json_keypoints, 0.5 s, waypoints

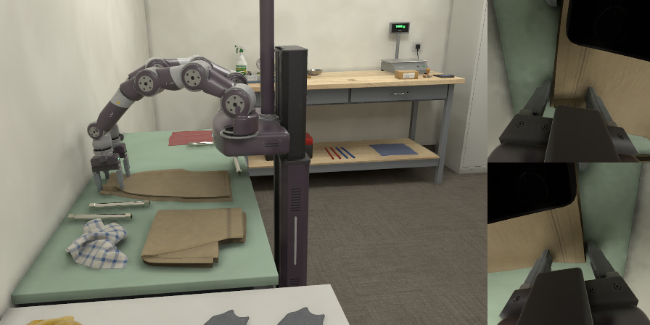R 541 -70 166, -6 0 -100, 100 0 -6, 71. L 540 60 164, -7 0 -100, -100 0 7, 69. Base. Camera 141 1591 759, -6 -94 -32, -100 7 -2
{"right": {"points": [548.0, -70.5, 285.4, 495.3, -70.6, 168.4, 586.1, -70.2, 162.9]}, "left": {"points": [547.9, 60.0, 283.7, 495.3, 59.9, 166.9, 584.4, 60.3, 161.0]}, "base": [0.0, 0.0, 0.000]}

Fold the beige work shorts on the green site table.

{"right": {"points": [543.3, -71.5, 283.8, 500.4, -71.2, 166.1, 572.3, -70.9, 161.9]}, "left": {"points": [543.8, 59.7, 280.1, 494.2, 60.2, 163.8, 573.9, 60.4, 157.3]}}
